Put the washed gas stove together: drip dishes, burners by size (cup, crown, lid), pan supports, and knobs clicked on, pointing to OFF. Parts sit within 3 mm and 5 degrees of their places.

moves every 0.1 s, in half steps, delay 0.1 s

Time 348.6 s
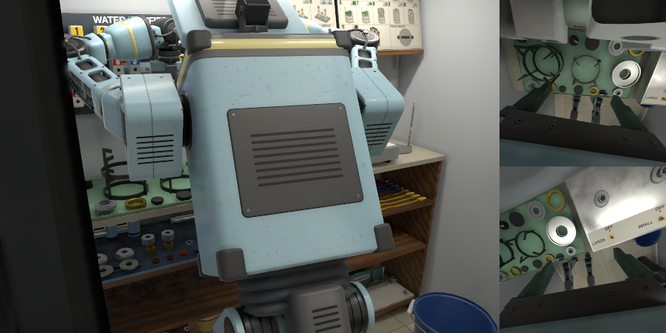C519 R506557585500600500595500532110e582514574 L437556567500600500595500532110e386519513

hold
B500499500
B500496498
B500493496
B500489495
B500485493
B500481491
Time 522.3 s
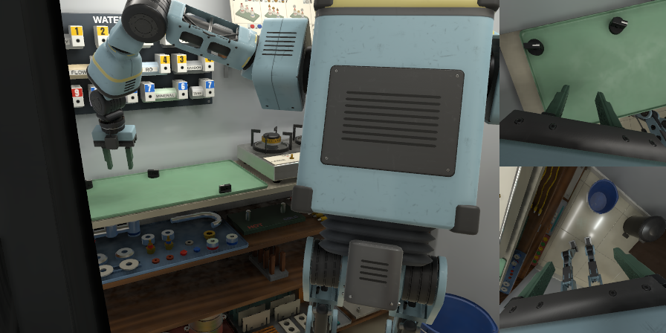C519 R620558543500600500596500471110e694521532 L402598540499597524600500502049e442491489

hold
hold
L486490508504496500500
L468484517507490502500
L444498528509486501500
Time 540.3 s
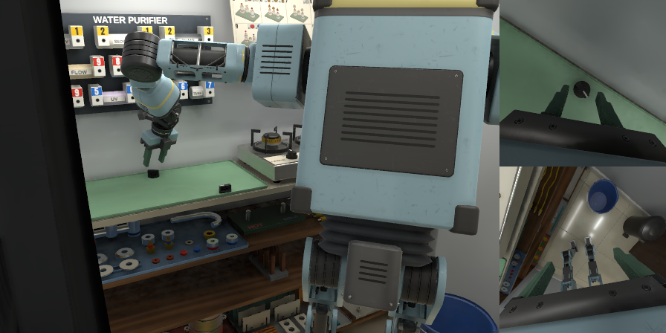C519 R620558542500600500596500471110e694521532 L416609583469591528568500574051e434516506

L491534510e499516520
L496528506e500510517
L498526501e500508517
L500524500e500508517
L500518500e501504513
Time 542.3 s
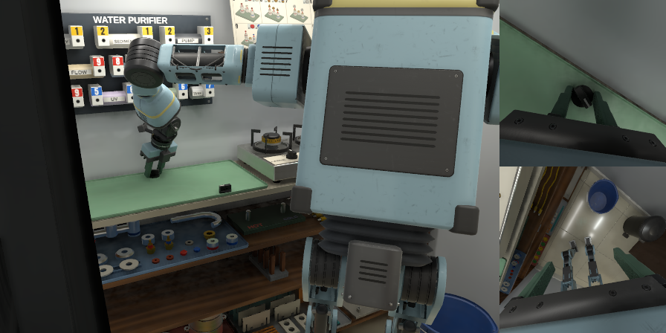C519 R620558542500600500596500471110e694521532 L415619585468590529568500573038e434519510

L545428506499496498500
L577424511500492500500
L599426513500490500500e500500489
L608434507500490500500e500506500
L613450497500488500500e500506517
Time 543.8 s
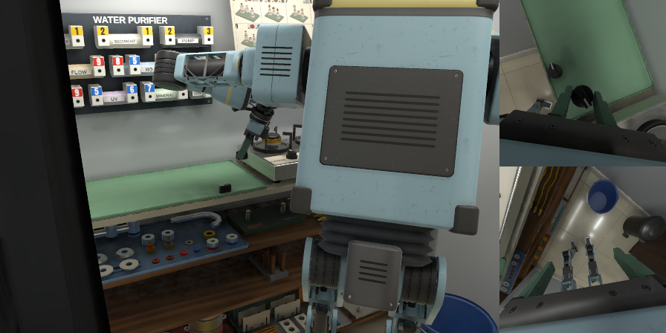C519 R620558542500600500596500471110e694521532 L494598568457590502504500600038e446529548

L624508454500460500500
L624506454499460498500e613536591
L627502461499458498500e620518582
L631496477499454498500e621514569
L630492497500452500500e613512553
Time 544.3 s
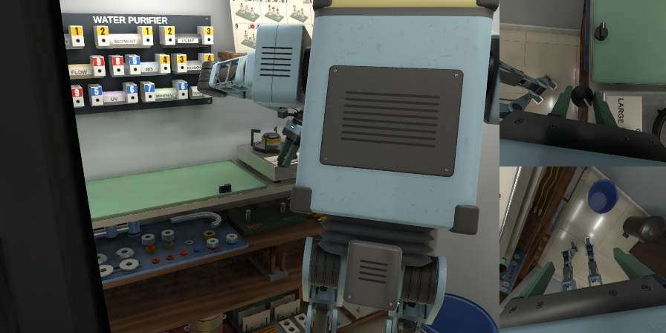C519 R620558542500600500596500471110e694521532 L527600556460590486467500594038e475538576

L619488524500450500500e588508534
L607482555501448497500
L588480582501448497500
L570478603501450497500
L558476615502454499500
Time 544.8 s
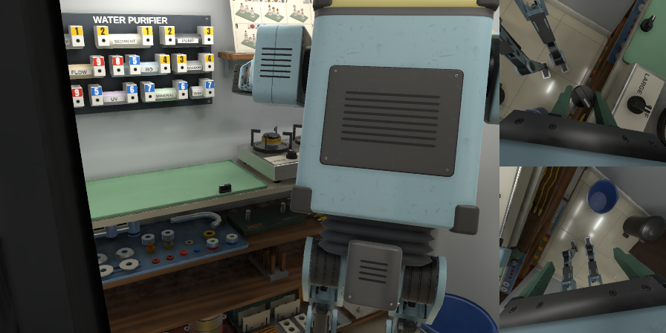C519 R620558542500600500596500471110e694521532 L557596566470590469428500570038e498539585

L551478613502458499500
L544490603502462499500
L537504589502468499500
L525518570502476499500
L517526554502484499500
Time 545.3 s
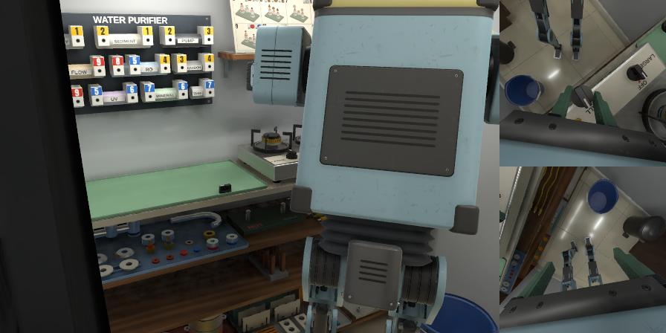C519 R620558542500600500596500471110e694521532 L572593595485590460407500536038e511537588

L509522533502492499500
L504514516
L500506506
hold
hold
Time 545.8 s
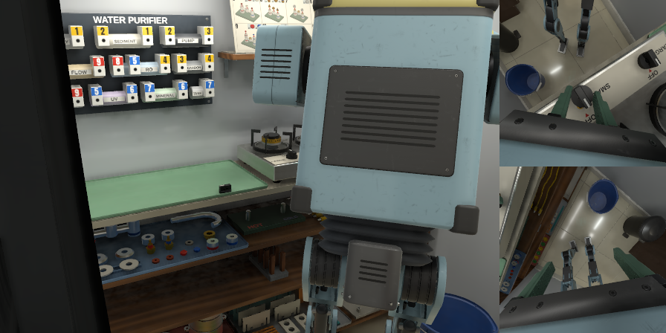C519 R620558542500600500596500471110e694521532 L574597601487591460405500531038e514538588

hold
hold
L503502518500498500500
L504504533
L505508528500498500500
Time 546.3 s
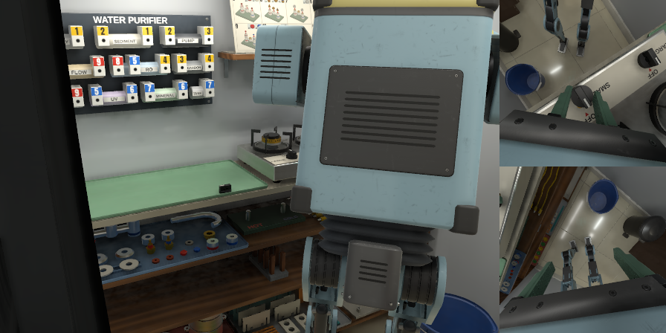C519 R620558542500600500596500471110e694521532 L574597604488591460405500530038e516538588

L504510516
L503514507
L501516502
L500516500
L500512500
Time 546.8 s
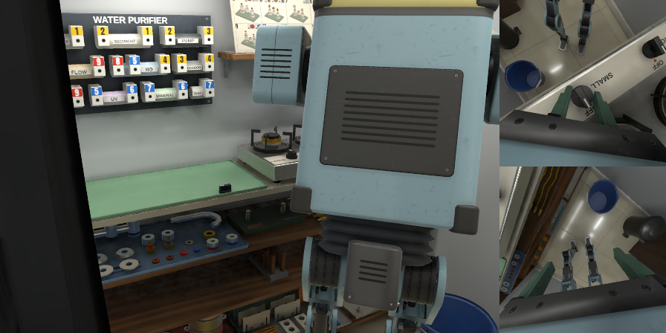C519 R620558542500600500596500471110e694521532 L575600607488591460404500530038e518540587

L500506500
hold
hold
L500508500
L500514500
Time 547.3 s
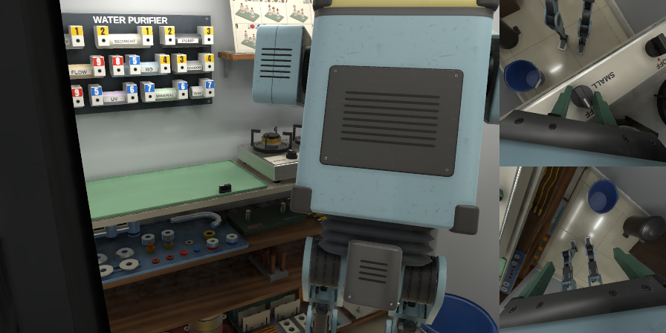C519 R620558542500600500596500471110e694521532 L575602607488591460404500530038e518540587

L500518500
L500522500
L500526500
L500530500
hold
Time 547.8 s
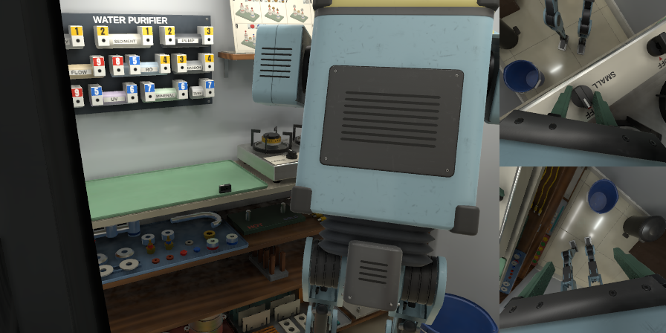C519 R620558542500600500596500471110e694521532 L575603607488590459405500530038e519541587

hold
hold
L498518501
L498508501
L500502500
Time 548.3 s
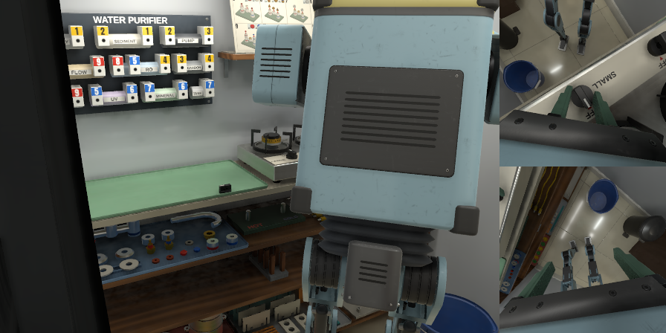C519 R620558542500600500596500471110e694521532 L575603607488590459405500530038e519541587

L500500500
L500498500
hold
hold
hold
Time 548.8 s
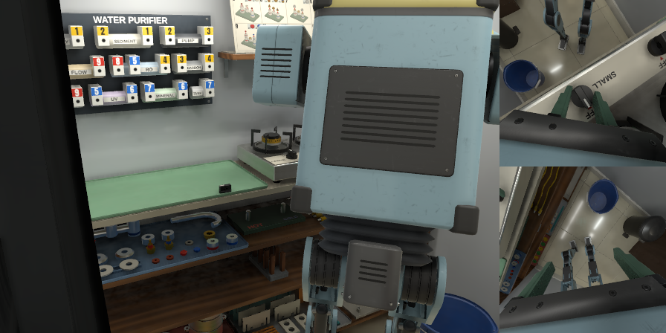C519 R620558543500600500596500471110e694521532 L575603607488591460405500530038e519541587

hold
L500498500500500500513
hold
hold
hold
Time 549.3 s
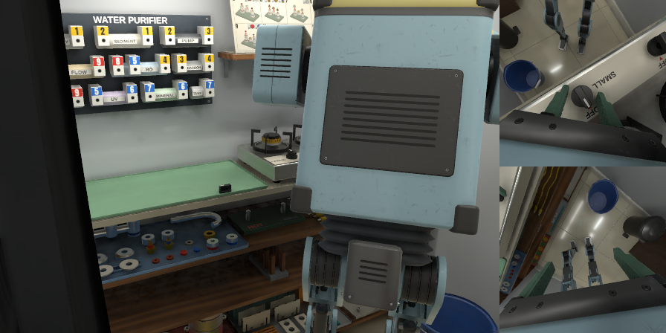C519 R620558542500600500596500471110e694521532 L575603607488591460405500530051e519541587

hold
hold
hold
Le499516496
Le500530494
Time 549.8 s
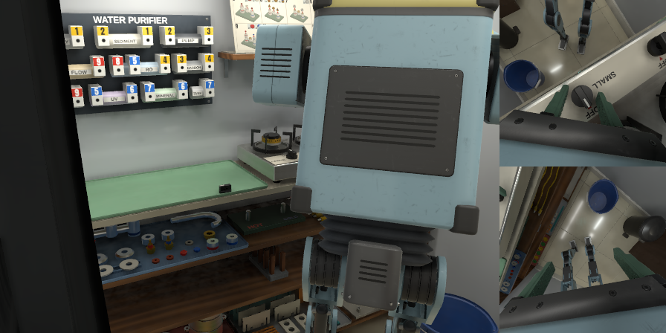C519 R620558542500600500596500471110e694521532 L575603607488591460405500530051e518542587

Le501534491
Le503532490
Le505532490
hold
hold
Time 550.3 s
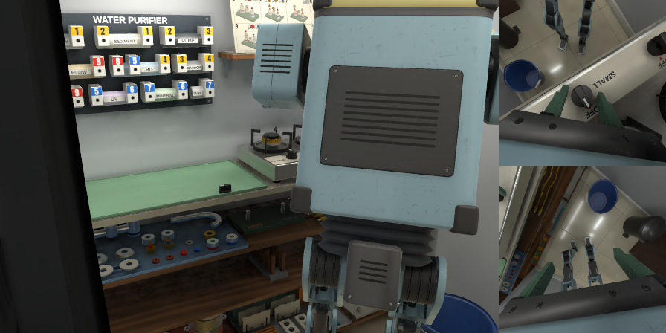C519 R620558542500600500596500471110e694521532 L575603607488591460404500530051e519549585

hold
L497476499500502500500
L490448495500506500500e484458513
L468430489500512500500e458432519
L444432479501516502500e435424515
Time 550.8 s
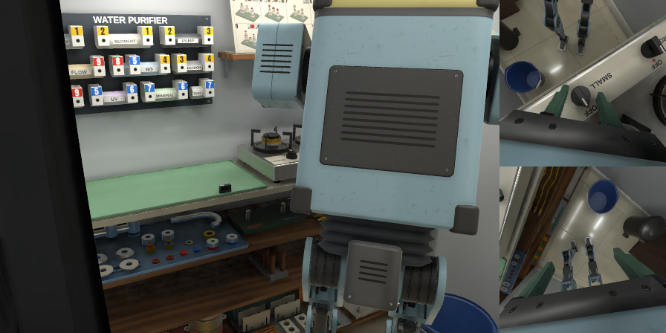C519 R620558543500600500596500471110e694521532 L574597606487591460405500532051e517546586

L421458469501518502500e416432505
L407484461498520501500e407452493
L402504457497518499500e405480481
L403512454497518499496e406496473
L403514454498518501500
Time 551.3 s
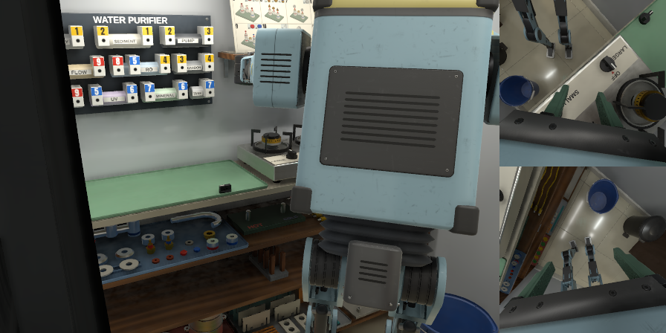C519 R620558542500600500596500471110e694521532 L553588598480591463412500547051e495531586

L405516454498518501492
L406514451500520500500
L407516448500520500492
L411516447498522501500
L412514446499522503494
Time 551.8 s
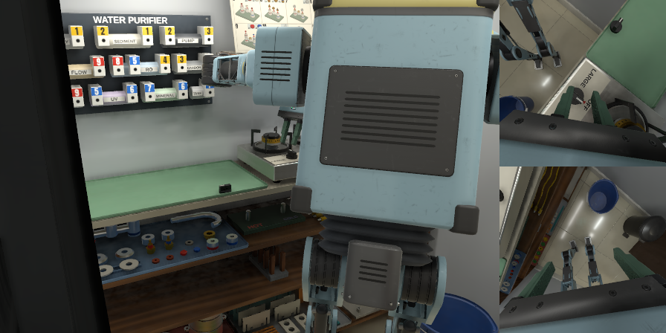C519 R620558542500600500596500471110e694521532 L527592584474591467421500562031e471531575

L412514446501520502500
L412514444500520500500
L415514441498518501500
L415514437498518501500
L418514438500518500500
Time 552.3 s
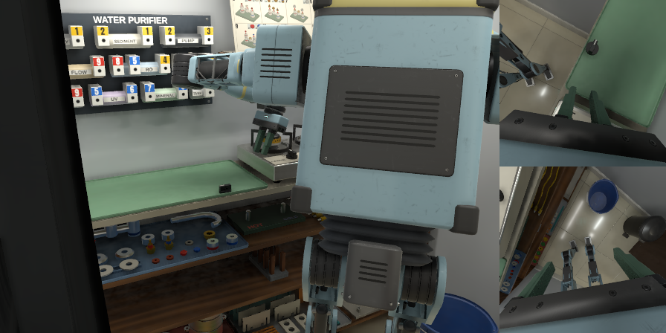C519 R620558542500600500596500471110e694521532 L502596567467591473436500577025e448529552

L420516437500518500500
L425524441500518500500
L433534449500518500500
L454542464500514500500
L476544482500510500500
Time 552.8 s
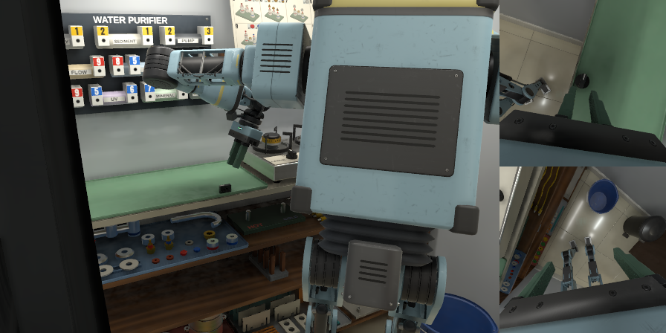C519 R620558542500600500596500471110e694521532 L483602553464591479449500586025e439525534

L489534494500506500500
L497518499
L500508500
hold
hold
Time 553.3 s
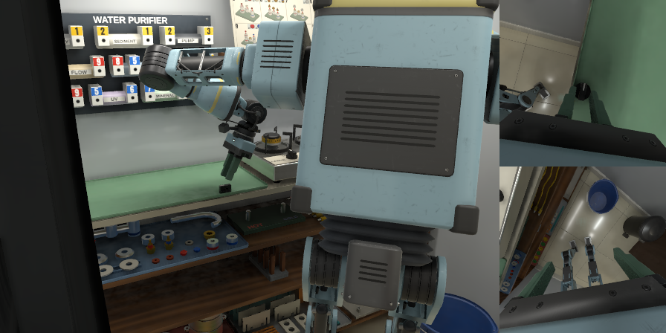C519 R620558542500600500596500471110e694521532 L480609550463591480453500588025e438525532

hold
hold
L496516501499502503500
L492532501
L492534501
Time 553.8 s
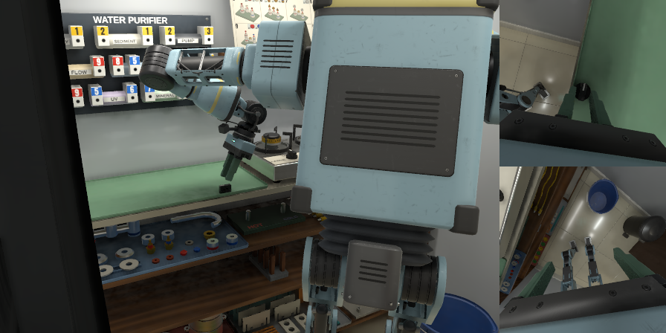C519 R620558542500600500596500471110e694521532 L479611550462590480454500589025e439525533

L496528500
L500522500
L502514499
L500506500
hold
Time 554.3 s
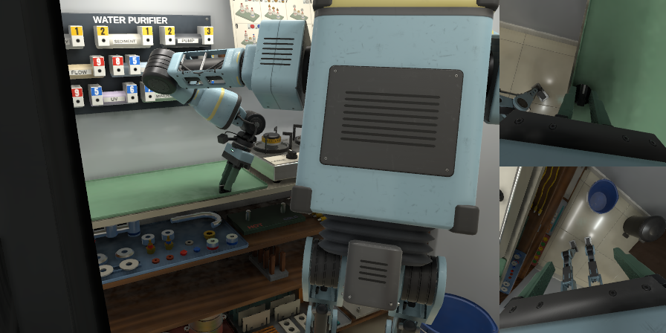C519 R620558542500600500596500471110e694521532 L478618550462590480454500589025e440528536

hold
L500500500500500500474
hold
hold
hold
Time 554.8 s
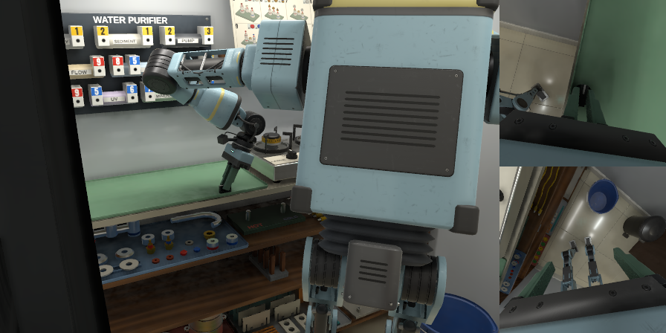C519 R620558542500600500596500471110e694521532 L478618550462590480454500589013e440528536

hold
hold
L503476507502508495500
L506452521505516490500
L512438553505526485500
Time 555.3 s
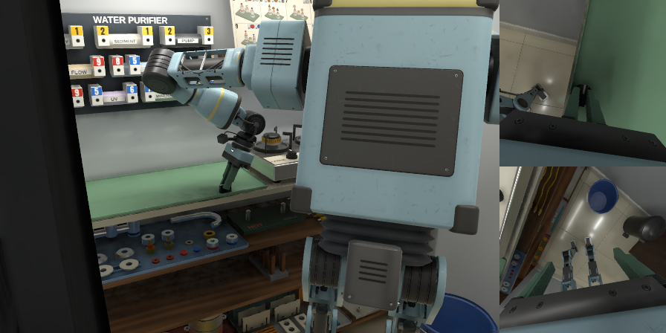C519 R620558543500600500596500471110e694521532 L479616551462591482456500590013e439527535

L521434582503534481500
L530430598505538479500
L535428600506540478500
L548426589504544477500
L558426572501544476500
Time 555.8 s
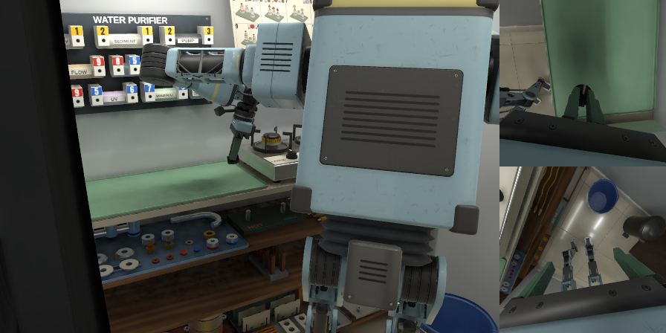C519 R620558543500600500596500471110e694521532 L485598572476597496486500599013e438523532

L562428555499544475500
L562438538498542477500
L546464525499532481500
L529490514499522487500
L513504506499514492500
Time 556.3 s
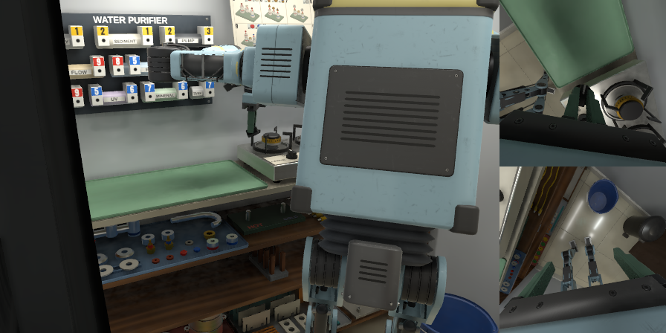C519 R620558543500600500596500471110e694521532 L500581586496600501524500597013e441523539

L504508500
L500506500499502498500
hold
hold
hold
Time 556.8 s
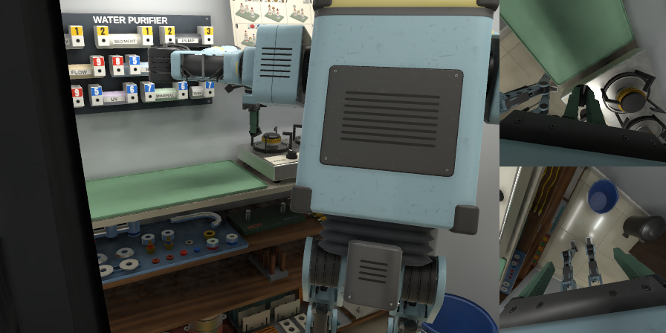C519 R620558542500600500596500471110e694521532 L502582586501600500531499595013e441523540

B501495500
B502488500
B503480500
B504474500
B504470500
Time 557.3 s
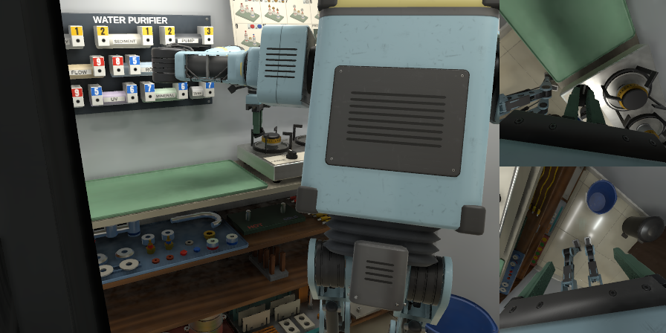C519 R624558542500600500596500471110e698521531 L506582586501600500531499595013e446523539

B504470500
B504472500
B504477500
B502485500
hold
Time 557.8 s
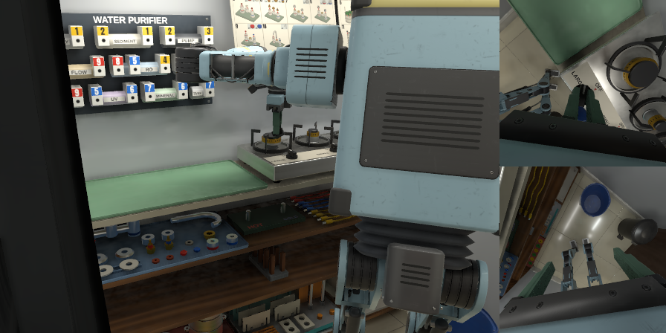C519 R640558540499600500596500471110e713521529 L522582583500600501531499595013e461523537

hold
hold
hold
hold
hold
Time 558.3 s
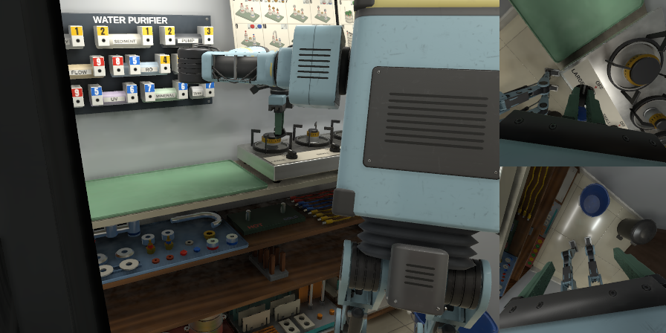C519 R640558539500600500596500471110e715521529 L522582583501600500531499595013e462523536

hold
hold
L506490504501508504500
L518484508501516508500
L547492522504518511500
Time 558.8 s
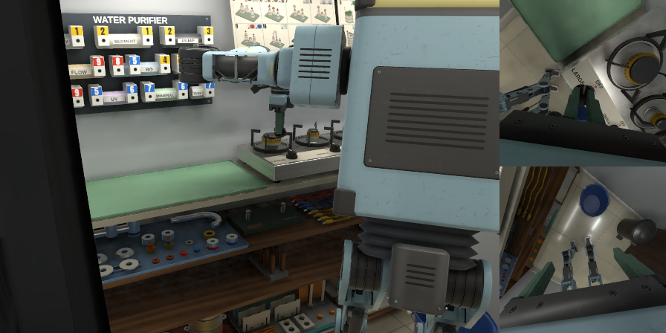C519 R641558539500600500596500471110e715521529 L523581584500600501533499595013e462523537

L577506538504520511500
L594512547504520511500
L595514546506518509500
L597514544507520508500
L594516543507520508500e590514576
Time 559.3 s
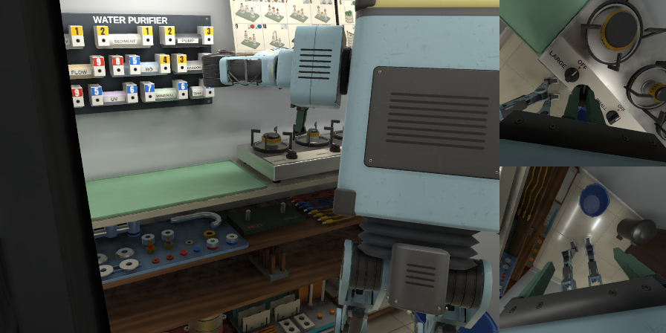C519 R641558539500600500596500471110e715521529 L543582593490599505549500587013e478529560

L595516545508522510500
L595514546508524510500
L595514545510524509500
L593514545510524509500
L593514545510524509500
